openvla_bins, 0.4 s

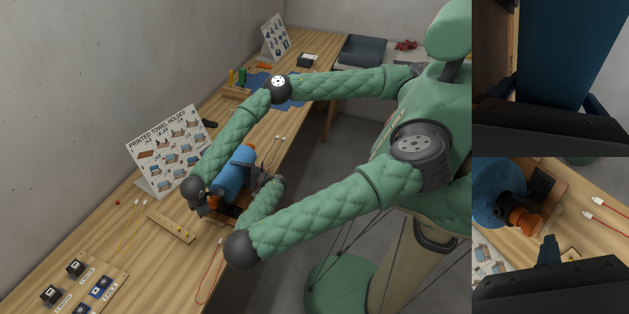R -120 217 1225, 14 52 84, 36 76 -53, 0. L -13 71 1393, -93 -24 27, 0 -75 -66, 110. Base. Camera 1098, -1 -75 -67

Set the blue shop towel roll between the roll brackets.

129 128 129 128 128 128 0 128 128 128 128 128 128 255 128 128 128
